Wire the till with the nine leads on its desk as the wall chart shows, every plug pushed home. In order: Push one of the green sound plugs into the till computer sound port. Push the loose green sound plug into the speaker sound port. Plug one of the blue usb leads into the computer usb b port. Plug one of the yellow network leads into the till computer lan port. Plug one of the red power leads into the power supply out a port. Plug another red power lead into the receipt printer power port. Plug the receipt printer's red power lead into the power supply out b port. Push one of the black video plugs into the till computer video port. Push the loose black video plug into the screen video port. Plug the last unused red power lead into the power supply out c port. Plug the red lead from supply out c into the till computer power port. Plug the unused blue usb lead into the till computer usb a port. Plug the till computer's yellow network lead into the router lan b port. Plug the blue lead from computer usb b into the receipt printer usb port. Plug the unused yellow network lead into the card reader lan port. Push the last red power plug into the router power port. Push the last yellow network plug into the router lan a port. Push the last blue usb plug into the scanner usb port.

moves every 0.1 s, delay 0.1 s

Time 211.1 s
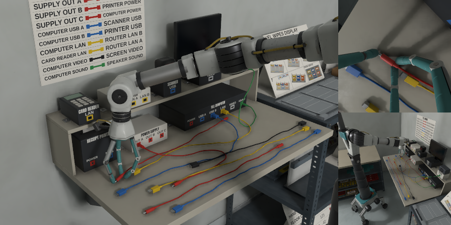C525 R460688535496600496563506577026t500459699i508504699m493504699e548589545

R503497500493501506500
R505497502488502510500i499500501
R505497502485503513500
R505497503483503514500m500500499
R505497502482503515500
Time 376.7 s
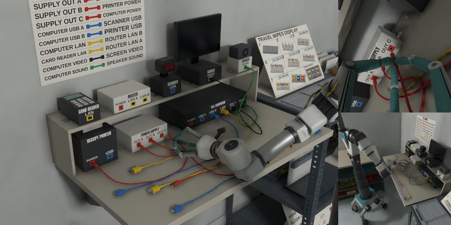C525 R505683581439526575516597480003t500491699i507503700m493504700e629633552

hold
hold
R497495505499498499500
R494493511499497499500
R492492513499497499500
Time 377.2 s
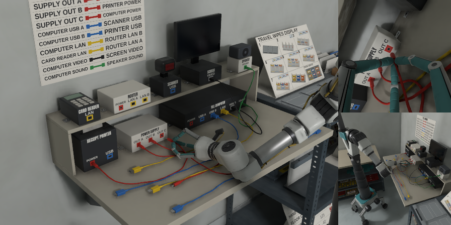C525 R504683583438527574517596479003t500491699i507503700m493504700e629631553

R493496509
hold
hold
hold
hold
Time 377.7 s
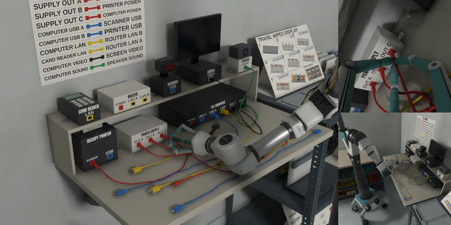C525 R501682586437528572518596479003t500491699i507503700m493504700e628630554

R500498499
hold
R500498500
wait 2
R499500500
R498501500
R497501500
R498500500
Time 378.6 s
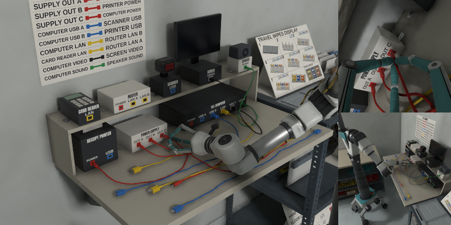C525 R501683587437528572518596479003t500491699i507503700m493504700e628630554

R498499501
hold
R498499501
R497500502500501500500i498500499m502499499
R496501503m503499499
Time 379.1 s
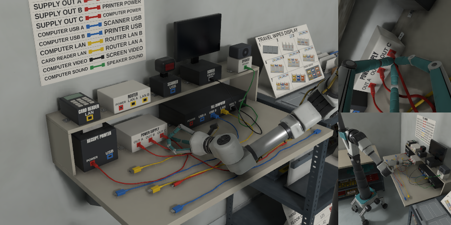C525 R500683587437528572518596479003t500491699i506503700m493504700e627631554

R496502503500502500500i497501499m504499498
Ri496501499m505498498
Ri494500499m505498498
Rt500501500i493499499m506497499
R499498501
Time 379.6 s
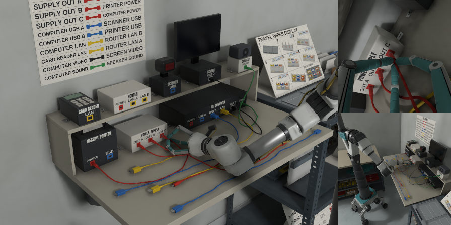C525 R499684588438528574518596478004t500491699i506505700m494504699e625632553

hold
Rt500503500i500498499m502498498
Rt500507499i499493497m503497497
Ri500491497
Rt500508498i498488496m503496497
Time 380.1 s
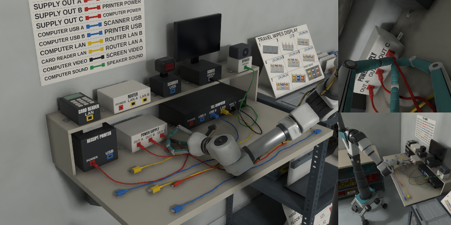C525 R499684588438528574518596478002t500491700i506506699m496503698e625632553

Rt500509498i495487496m503496498
Rt500510497i493487495m503496499
Rt500511496i493487495m501499500
hold
hold
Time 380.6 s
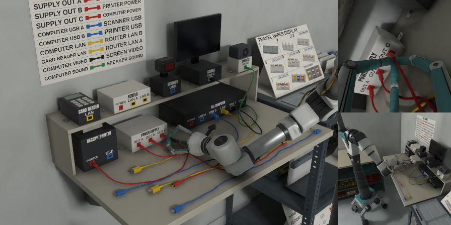C525 R499684588438528574518596479000t500492700i507504699m497501697e625632553

hold
R499499501t500503499i494496498m500500501
R498499503t500505498i490493496
R497499504t500507498i486490495
R497499505t500509497i484486493
R497499504t500510497i484482491m502498499
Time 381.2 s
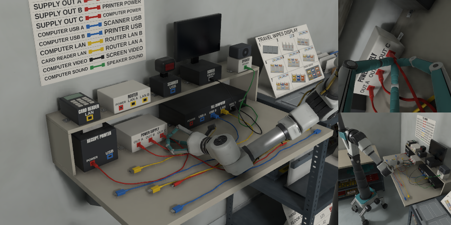C525 R498684589438528574518596479000t500492700i503506699m496502699e625632553

Rt500511497i485478489m502499499
hold
Rt500502500i501495499m503500499
Ri502493499
Rt500488500i510502499m493506501
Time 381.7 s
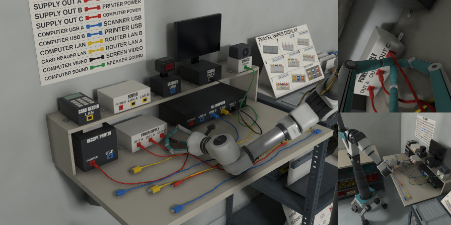C525 R498684589438528574518596479001t500493700i503506699m494502699e625632553

Rt500487499i514504499
Rt500488497i514506498
Rt500493499i508505500
Rt500500501i499500501m499501500
R501498498t500503502i495497502
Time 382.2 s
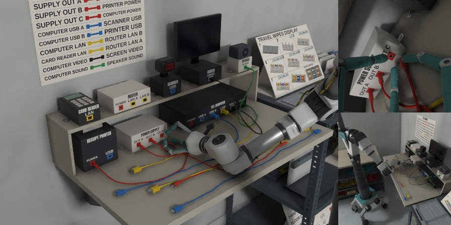C525 R498684590438528574518596479027t500477698i518512697m487507700e624632554

hold
Rt500503500
hold
Rt500501500i500499500
hold
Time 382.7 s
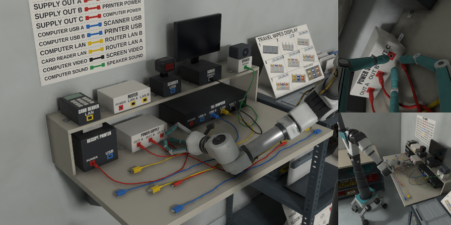C525 R498684590438528574518596479020t500482699i513509699m487507700e624632554

hold
hold
hold
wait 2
R506492492499500499500
R512487486497500497500
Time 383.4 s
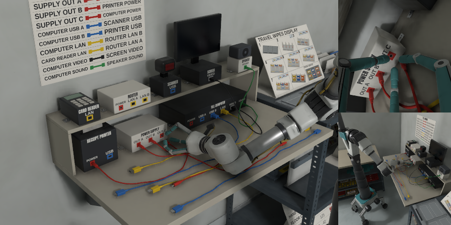C525 R498684590438528574518596478019t500482699i513508699m487507700e625631554

R513485487492500493500
R509488491488500489500
R505491495485500487500
R503493496484500486500
R504493497483500486500
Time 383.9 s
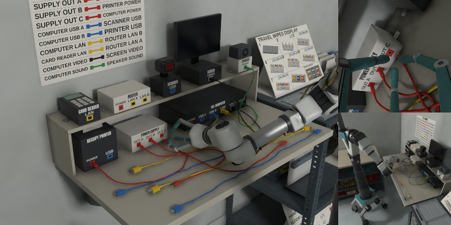C525 R502681586443547568530588464020t500483699i513508699m487508700e628626559

R504493496483500486500
R504494497484500487500
R503494497486500488500
R502495497489500490500
R502496497492500492500
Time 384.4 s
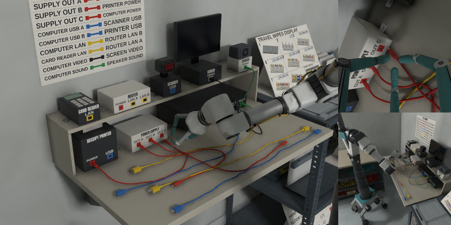C525 R504680584453569555544572446020t500483699i513508699m487508700e626620564

R501497498495500495500
hold
hold
hold
Rt500507501i492495501m508496500
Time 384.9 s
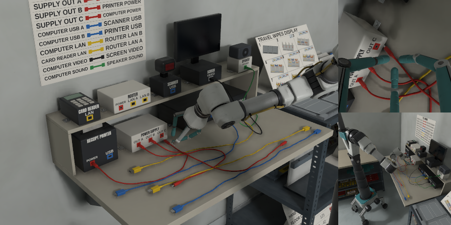C525 R505680584459577549549564441020t500483699i513508699m487508700e623618566

hold
Rt500505500i494496500
hold
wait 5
R495505502
R490510505
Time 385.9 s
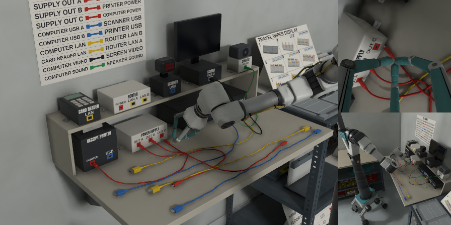C525 R505680584459577549549564441004t500489700i506503700m494504700e623618566

R488512505
R491510504
R496508502
R498507501
R499508500
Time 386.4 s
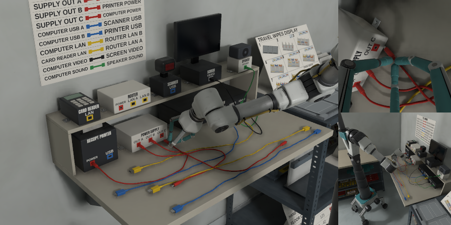C525 R501685586459577549549564441004t500489700i506503700m494504700e620620564

R499507500
R500504499
hold
R501500499
Rm501500500
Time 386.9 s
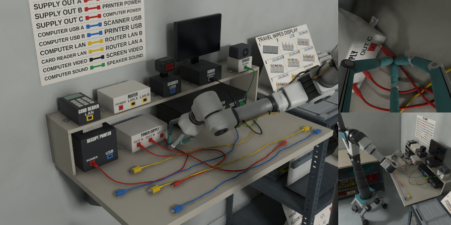C525 R500688586459577549549564441003t500489700i506502699m494503700e619621563

hold
R502500498m501501500
R508499494m501502500
R516499489m501503500
R522499486m500504500
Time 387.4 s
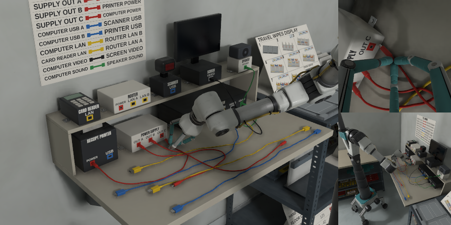C525 R503688585459577549549564441003t500489700i506502699m495502699e622621564

R524498484m500505501
R522494486
R518489488m500505501
R511481492m500503501
R505477496m500498500
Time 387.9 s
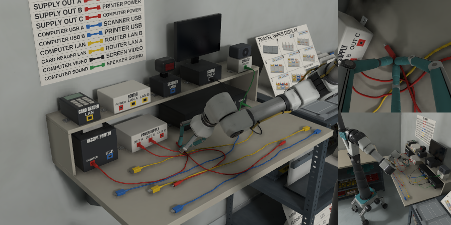C525 R511686580459577549549564441005t500489700i506503699m495507700e628619565

R501481498m500496499
hold
hold
Rm500499500
hold
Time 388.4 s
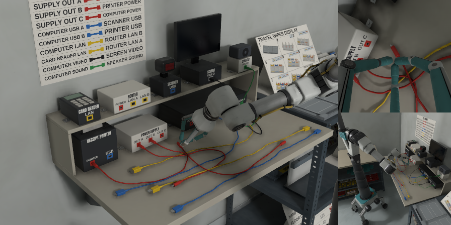C525 R512681580459577549549564441004t500489700i506503699m494504700e629617566

hold
hold
hold
hold
hold
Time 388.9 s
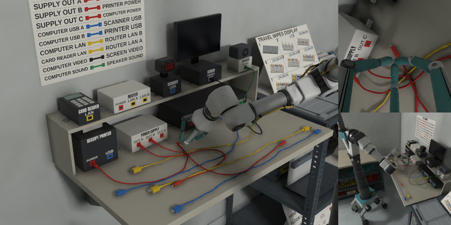C525 R511681580459577549549564441004t500489700i506503699m494503700e629617566

hold
hold
hold
Rt500483500i507505500m493504500
hold
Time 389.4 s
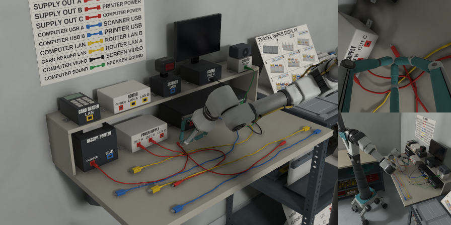C525 R511681580459577549549564441008t500485700i507504699m493504700e629617566

Rt500482500i506504500
Rt500484500
hold
hold
Rt500499500
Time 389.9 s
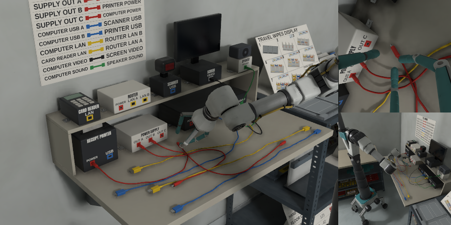C525 R511681579459577549549564441034t500460700i513508699m487507700e629617566

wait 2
R499498500495503497500
R498497502490506494500
R495496505484509490500
R494497507479512487500
R493497507476514486500
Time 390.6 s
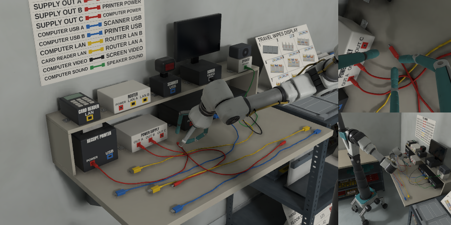C525 R511681580466584543549555432034t500460700i513508699m487507700e624616567

R493497506475514485500
R494497506477513486500
R495497506480512488500
R496501505485509491500
R497504506490506494500
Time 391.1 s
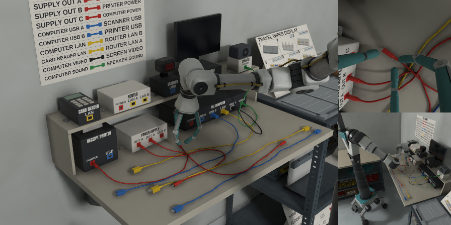C525 R510682582491598515540517410034t500460700i513508699m487507700e608615567

R499504504495503496500
R500502501
hold
R501499499500500500500
hold
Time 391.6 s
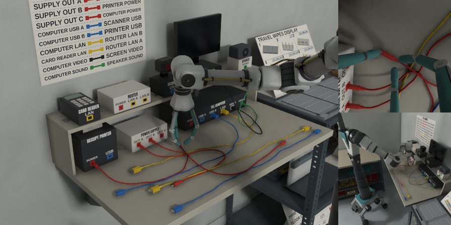C525 R509683583498600506536506407034t500460700i513508699m487507700e602614566

hold
hold
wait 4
R501503498
R501507498499499500500
R501509497
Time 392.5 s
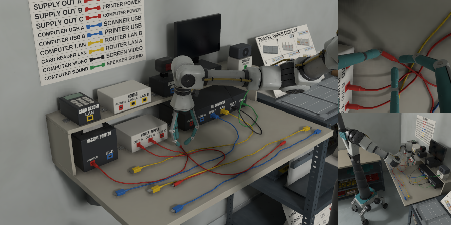C525 R510685583498600505536506407034t500460700i513508699m487507700e602615566

R500507498
R500506498
R500504499
hold
R501501498
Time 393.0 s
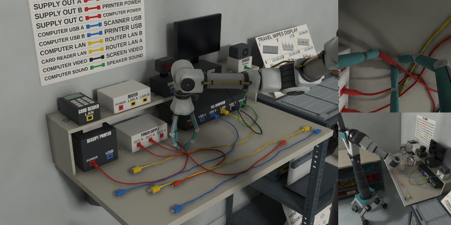C525 R509688583498600505537505407035t500460700i513508699m487507700e602615566

hold
Rt500501499
Rt500502499
Ri494497500m506497500
Rt500502500
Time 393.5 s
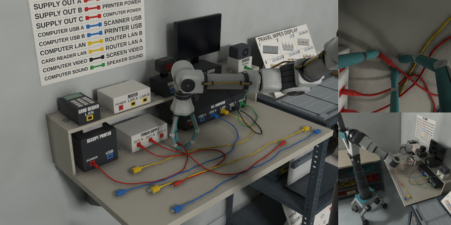C525 R510688583498600505537505407034t500460699i513508699m487507700e602616566

Rt500501501m510495499
Rt500501502m509495499
Rt500500502m503498500
Rt500499501m498501500
Rm496502500
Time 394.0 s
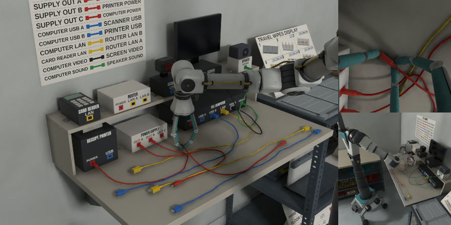C525 R510688583498600505537505407023t500460701i508505700m496502700e602616566

Rt500499499
Rt500499498m498501500
Rt500500497
hold
Rt500501499i500499500
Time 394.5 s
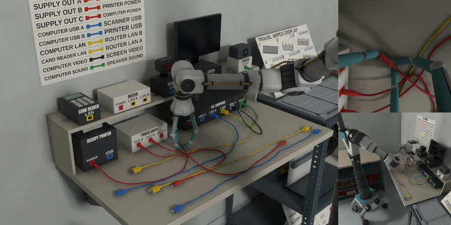C525 R510688583498600505537505407026t500459698i507505699m493504699e602616565

Rt500501501
Rt500500502m500501500
R500498499501500500500
R501498498504500502500t500500502
R501498497509500504500
